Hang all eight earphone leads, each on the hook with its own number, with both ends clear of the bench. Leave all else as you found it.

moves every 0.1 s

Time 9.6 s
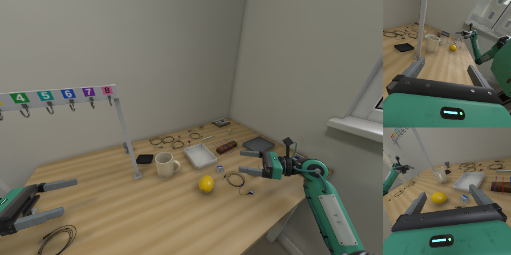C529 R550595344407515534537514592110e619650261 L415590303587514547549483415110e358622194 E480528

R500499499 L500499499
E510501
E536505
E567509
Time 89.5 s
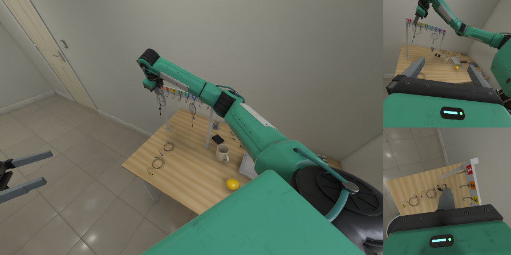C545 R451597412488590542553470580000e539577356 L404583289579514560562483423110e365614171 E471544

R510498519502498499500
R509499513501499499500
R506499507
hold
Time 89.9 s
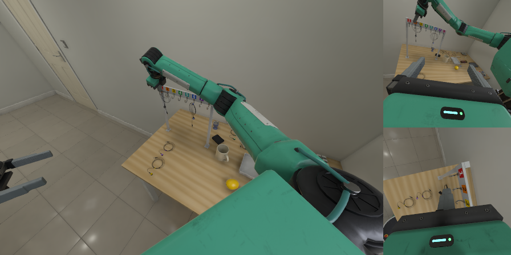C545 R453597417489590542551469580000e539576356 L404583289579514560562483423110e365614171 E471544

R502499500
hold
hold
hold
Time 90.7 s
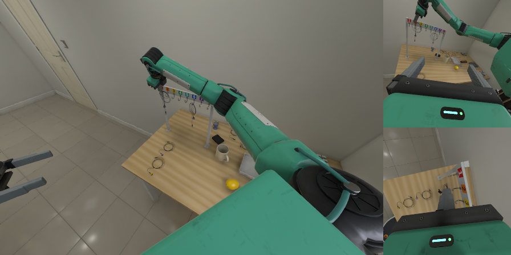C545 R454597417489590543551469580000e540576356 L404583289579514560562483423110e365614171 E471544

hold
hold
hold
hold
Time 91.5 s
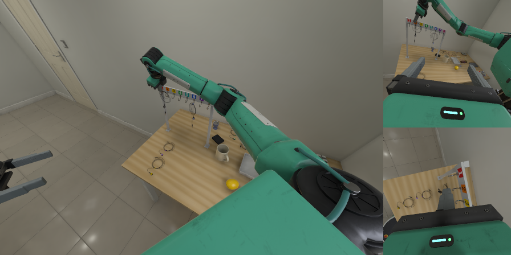C545 R454597417489590543551469580000e540576356 L404583289579514560562483423110e365614171 E471544

hold
hold
hold
hold
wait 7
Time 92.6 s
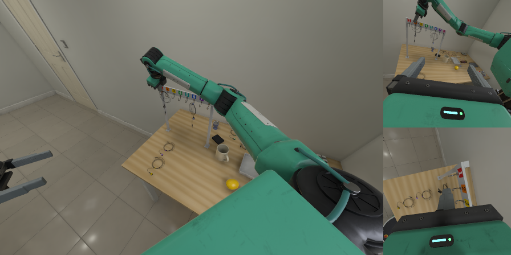C545 R454597417489590543551469580000e540576356 L404583289579514560562483423110e365614171 E471544

hold
hold
hold
hold
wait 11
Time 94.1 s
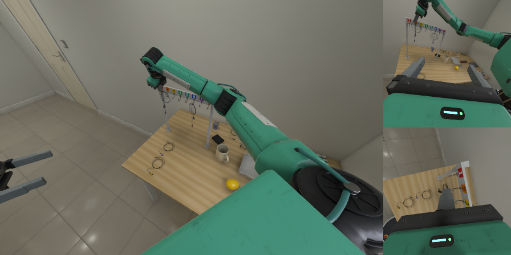C545 R454597417489590543551469580000e540576356 L404583289579514560562483423110e365614171 E471544

hold
hold
hold
hold
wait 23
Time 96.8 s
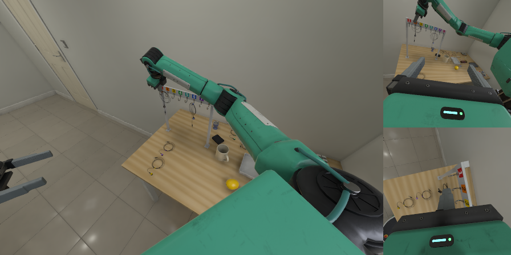C545 R454597417489590543551469580000e540576356 L404583289579514560562483423110e365614171 E471544

hold
hold
hold
hold
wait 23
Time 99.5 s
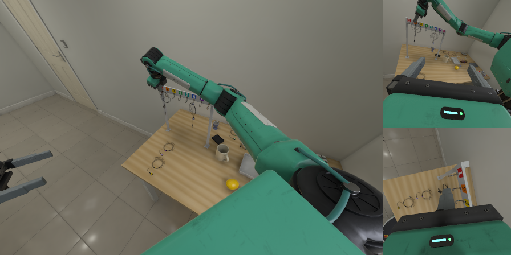C545 R454597417489590543551469580000e540576356 L404583289579514560562483423110e365614171 E471544

hold
hold
hold
hold
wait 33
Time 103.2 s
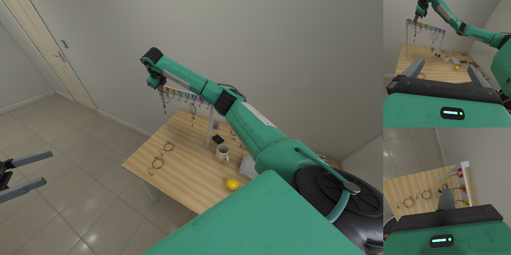C545 R454597417489590543551469580000e540576356 L404583289579514560562483423110e365614171 E471544

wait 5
R500501502500499500500
R499502506
R499502511
R500502515
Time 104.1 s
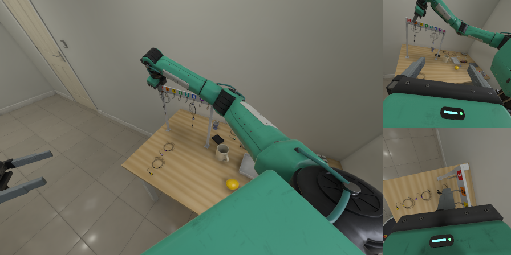C545 R453598419489590542551469580000e538575356 L404583289579514560562483423110e365615171 E471544

R503501516
R507500515
R508503511
R507508507
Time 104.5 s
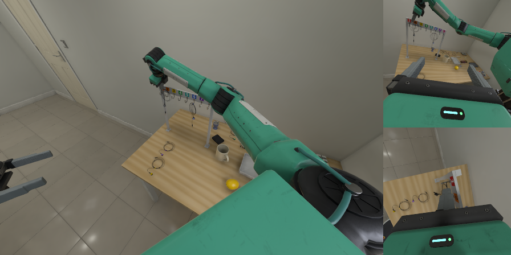C545 R454599427489590542551469580000e537574356 L404583289579514560562483423110e365614171 E471544

R505513503
R503515499
R502515498
R502512498
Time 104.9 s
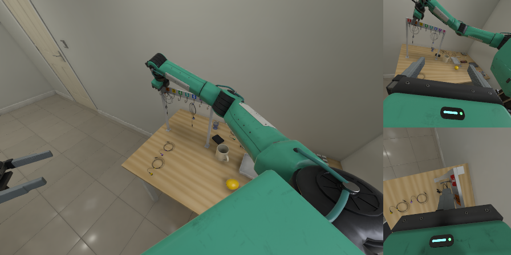C545 R455606427489590542551469580000e538577356 L404583289579514560562483423110e365614171 E471544

R501508498
R501505499500500501510
R501502499500500501509
hold
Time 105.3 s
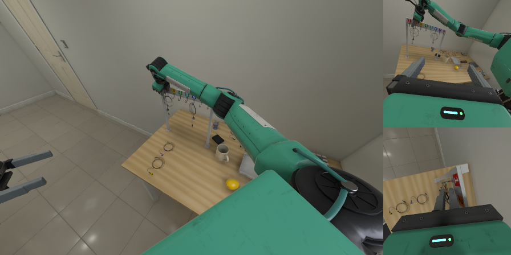C545 R455609427488590542551469580008e539579355 L404583289579514560562483423110e365614171 E471544

hold
hold
hold
hold
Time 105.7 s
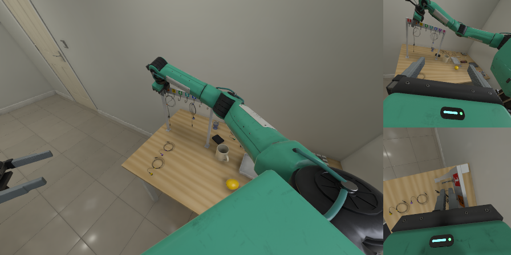C545 R455609427488590542551469580008e539579355 L404583289579514560562483423110e365614171 E471544

hold
hold
hold
hold
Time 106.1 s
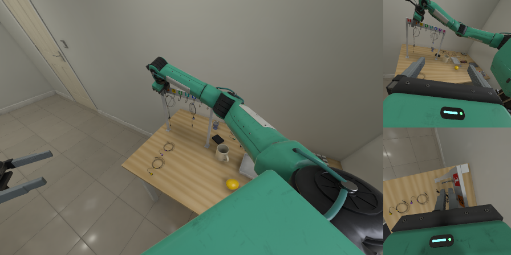C545 R455609427488590542551469580008e539579355 L404583289579514560562483423110e365614171 E471544

hold
hold
hold
hold
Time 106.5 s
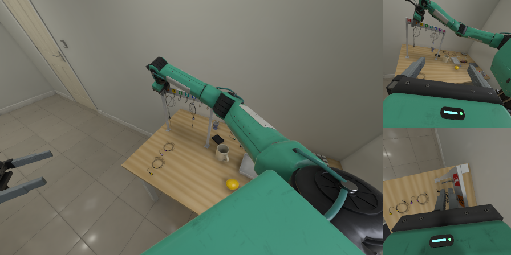C545 R455609427488590542551469580008e539579355 L404583289579514560562483423110e365614171 E471544

hold
hold
hold
hold
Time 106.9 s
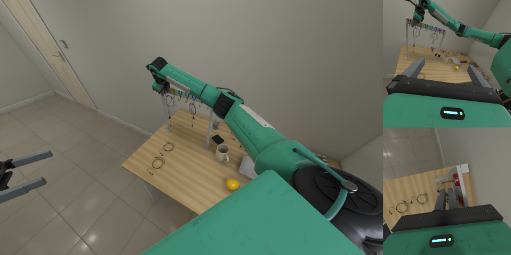C545 R455609427488590542551469580008e539579355 L404583289579514560562483423110e365614171 E471544

hold
hold
hold
hold
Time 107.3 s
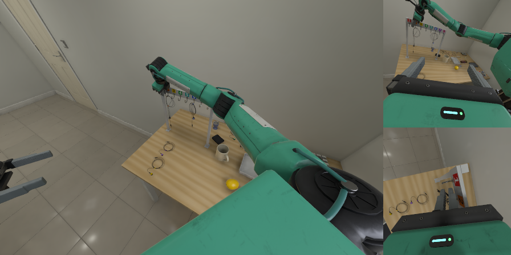C545 R455609427488590542551469580008e539579355 L404583289579514560562483423110e365614171 E471544

hold
hold
hold
hold
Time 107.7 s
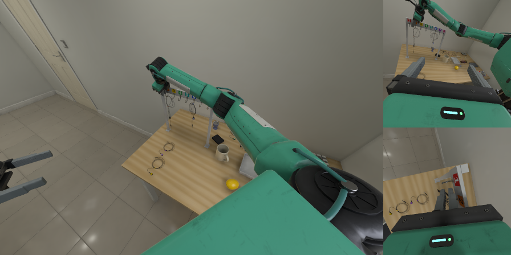C545 R455609427488590542551469580008e539579355 L404583289579514560562483423110e365614171 E471544

hold
hold
hold
hold
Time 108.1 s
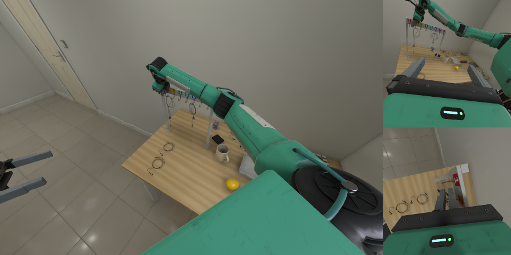C545 R455609427488590542551469580008e539579355 L404583289579514560562483423110e365614171 E471544

hold
hold
hold
hold
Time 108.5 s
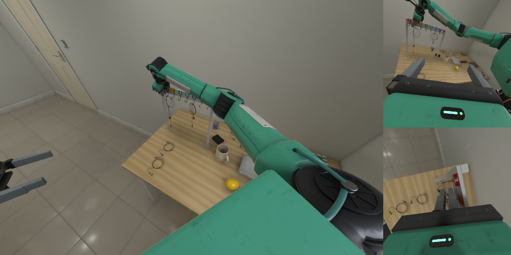C545 R455609427488590542551469580008e539579355 L404583289579514560562483423110e365614171 E471544

hold
hold
hold
hold
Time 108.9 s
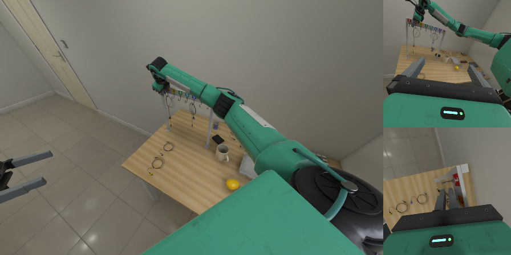C545 R455609427488590542551469580008e539579355 L404583289579514560562483423110e365614171 E471544

hold
hold
hold
hold
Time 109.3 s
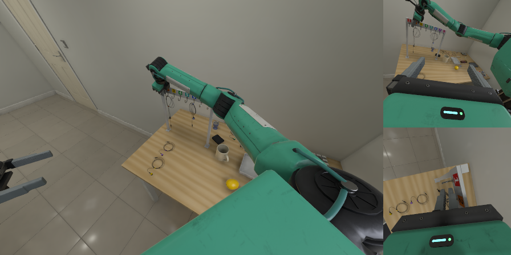C545 R455609427488590542551469580008e539579355 L404583289579514560562483423110e365614171 E471544

hold
hold
hold
hold
